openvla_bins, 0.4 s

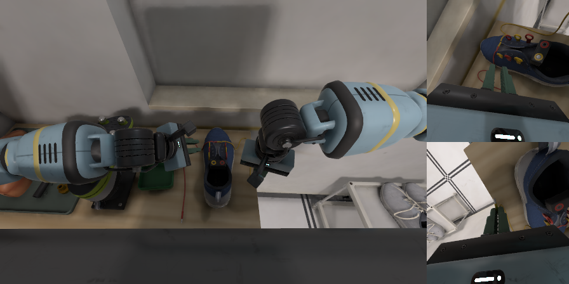R 124 93 481, 0 60 80, -95 -24 18, 4. L -54 12 520, 46 0 89, 25 96 -13, 14. Base. Head 0 54. Camera 1350, 0 -59 -81

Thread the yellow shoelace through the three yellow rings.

121 76 151 127 167 168 0 130 128 131 128 128 128 32 128 128 128 128 128
